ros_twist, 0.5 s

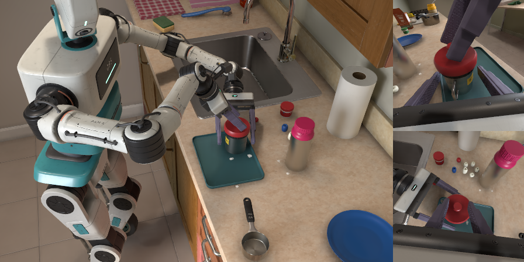R 543 19 126, 53 24 -81, 42 -91 0, 50. L 542 15 40, 15 -89 -43, -99 -17 1, 100. Base. Camera 557 -1013 1049, -10 72 -69, 99 15 0

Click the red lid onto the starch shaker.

right_twist: {linear: {x: -0.018, y: -0.007, z: 0.037}, angular: {x: 0.00, y: 0.00, z: 0.00}}
right_gripper: {position: 0.050}
left_twist: {linear: {x: -0.007, y: 0.037, z: 0.030}, angular: {x: 0.00, y: 0.00, z: 0.00}}
left_gripper: {position: 0.100}
cmd_vel: {linear: {x: 0.000, y: 0.000}, angular: {z: 0.000}}
